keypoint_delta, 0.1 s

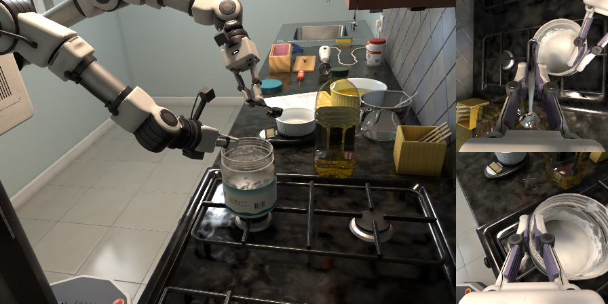R -29 387 749, 59 50 63, 73 0 -69, 5. L 33 291 767, 20 74 -65, -88 43 21, 12. Camera 567, -4 48 87, 100 9 0

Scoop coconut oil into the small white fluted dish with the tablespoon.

R500501501505501496497500503 L499486485516479481498490492
